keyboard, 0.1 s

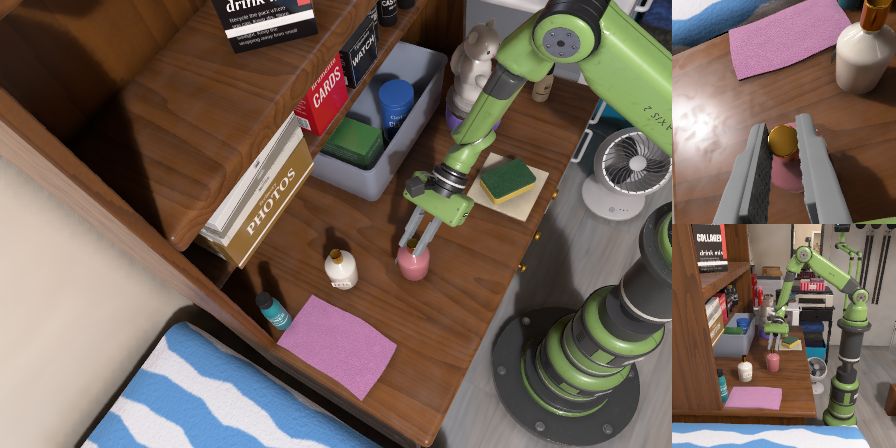R -4 820 385, -52 64 -57, -75 -1 66, 20. Camera 1681, -15 87 48, 99 17 0

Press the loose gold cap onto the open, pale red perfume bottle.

> r3 x20
